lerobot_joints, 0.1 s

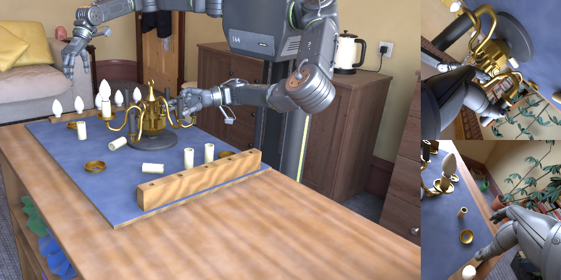R joints 89 76 -99 92 96 -43 -11, 543 -397 198, 0 1 -100, 91 41 0, 73, tips 12 -3 105, 20 82 106, 5 82 105, -8 34 56, -18 32 50. L joints 58 32 -113 125 -42 -69 11, 426 -14 149, 99 5 -12, -4 99 9, 70, tips 14 -1 105, 20 -83 106, 5 -84 105, -8 -36 47, -18 -35 43. Torso joints 753. Base. Camera 1094 820 521, -64 -65 -40, -73 69 4
{"right_j1.pos": 89.2, "right_j2.pos": 75.6, "right_j3.pos": -99.2, "right_j4.pos": 92.0, "right_j5.pos": 96.5, "right_j6.pos": -43.4, "right_j7.pos": -11.2, "right_grip.pos": 90, "right_thumb_x.pos": 12.5, "right_thumb_y.pos": -3.4, "right_thumb_z.pos": 104.6, "right_index_x.pos": 19.9, "right_index_y.pos": 82.2, "right_index_z.pos": 105.7, "right_middle_x.pos": 5.4, "right_middle_y.pos": 81.7, "right_middle_z.pos": 105.5, "right_ring_x.pos": -8.1, "right_ring_y.pos": 34.0, "right_ring_z.pos": 55.9, "right_little_x.pos": -17.5, "right_little_y.pos": 32.3, "right_little_z.pos": 50.3, "left_j1.pos": 58.4, "left_j2.pos": 31.8, "left_j3.pos": -113.1, "left_j4.pos": 125.0, "left_j5.pos": -41.8, "left_j6.pos": -68.9, "left_j7.pos": 10.7, "left_grip.pos": 87, "left_thumb_x.pos": 14.3, "left_thumb_y.pos": -0.8, "left_thumb_z.pos": 104.8, "left_index_x.pos": 19.6, "left_index_y.pos": -82.6, "left_index_z.pos": 106.0, "left_middle_x.pos": 5.3, "left_middle_y.pos": -83.8, "left_middle_z.pos": 105.4, "left_ring_x.pos": -8.4, "left_ring_y.pos": -36.1, "left_ring_z.pos": 47.3, "left_little_x.pos": -18.1, "left_little_y.pos": -34.9, "left_little_z.pos": 42.7, "t1.pos": 753.4, "forward.pos": 0.0, "left.pos": 0.0, "turn_left.pos": 0.0}

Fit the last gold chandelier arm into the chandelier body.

{"right_j1.pos": 89.2, "right_j2.pos": 75.7, "right_j3.pos": -99.2, "right_j4.pos": 92.0, "right_j5.pos": 96.5, "right_j6.pos": -43.3, "right_j7.pos": -11.2, "right_grip.pos": 91, "right_thumb_x.pos": 12.6, "right_thumb_y.pos": -4.0, "right_thumb_z.pos": 104.5, "right_index_x.pos": 19.8, "right_index_y.pos": 82.2, "right_index_z.pos": 105.7, "right_middle_x.pos": 5.4, "right_middle_y.pos": 82.6, "right_middle_z.pos": 105.2, "right_ring_x.pos": -8.1, "right_ring_y.pos": 34.0, "right_ring_z.pos": 55.9, "right_little_x.pos": -17.3, "right_little_y.pos": 32.3, "right_little_z.pos": 50.5, "left_j1.pos": 58.3, "left_j2.pos": 31.9, "left_j3.pos": -113.5, "left_j4.pos": 124.7, "left_j5.pos": -42.1, "left_j6.pos": -68.3, "left_j7.pos": 10.6, "left_grip.pos": 68, "left_thumb_x.pos": 13.2, "left_thumb_y.pos": -23.7, "left_thumb_z.pos": 103.8, "left_index_x.pos": 18.9, "left_index_y.pos": -73.2, "left_index_z.pos": 107.5, "left_middle_x.pos": 4.7, "left_middle_y.pos": -71.4, "left_middle_z.pos": 105.3, "left_ring_x.pos": -8.6, "left_ring_y.pos": -35.5, "left_ring_z.pos": 47.0, "left_little_x.pos": -17.7, "left_little_y.pos": -34.9, "left_little_z.pos": 42.6, "t1.pos": 753.5, "forward.pos": 0.2, "left.pos": 0.1, "turn_left.pos": 0.0}
